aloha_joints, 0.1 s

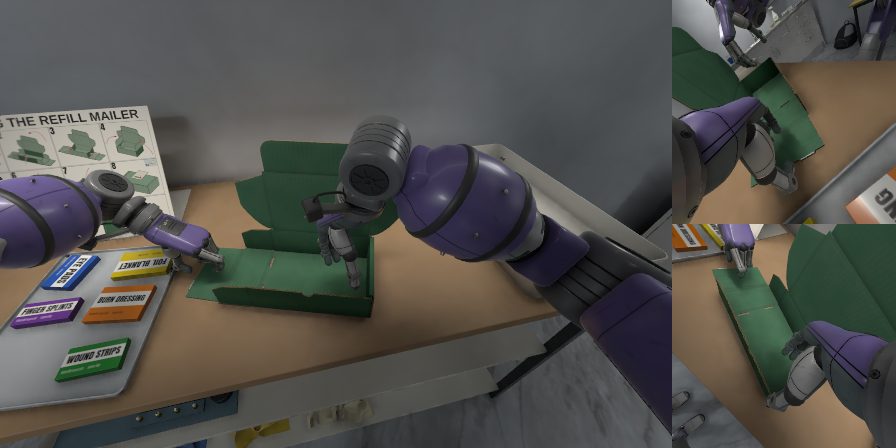R joints 87 27 -58 113 58 -102 46, 450 -35 117, -30 -11 -95, 87 38 -32, 69, tips 15 5 124, 21 89 125, 4 89 125, -13 90 121. L joints 102 44 -96 52 137 -78 -104, 540 250 18, -2 -13 -99, 17 98 -13, 32, tips 15 -14 110, 16 -79 109, 6 -44 74, -10 -40 66. Torso joints 434. Base. Head -4 42. Camera 169 -6 474, 74 -5 -67, -7 -100 0
[1.778, 0.762, -1.671, 0.909, 2.393, -1.365, -1.811, 0.33, 0.015, -0.014, 0.110, 0.016, -0.079, 0.109, 0.006, -0.044, 0.074, -0.010, -0.040, 0.066, 1.518, 0.480, -1.015, 1.965, 1.014, -1.774, 0.811, 0.72, 0.015, 0.005, 0.124, 0.021, 0.089, 0.125, 0.004, 0.089, 0.125, -0.013, 0.090, 0.121, 0.434, 0.000, 0.000, 0.000, -0.070, 0.733]

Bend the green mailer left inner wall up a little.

[1.781, 0.763, -1.673, 0.912, 2.389, -1.361, -1.808, 0.31, 0.015, -0.015, 0.108, 0.016, -0.078, 0.108, 0.006, -0.043, 0.074, -0.010, -0.039, 0.066, 1.598, 0.413, -1.160, 1.883, 1.037, -1.767, 1.014, 0.72, 0.015, 0.005, 0.124, 0.021, 0.089, 0.125, 0.004, 0.088, 0.125, -0.013, 0.089, 0.121, 0.434, 0.000, 0.000, 0.000, -0.069, 0.733]
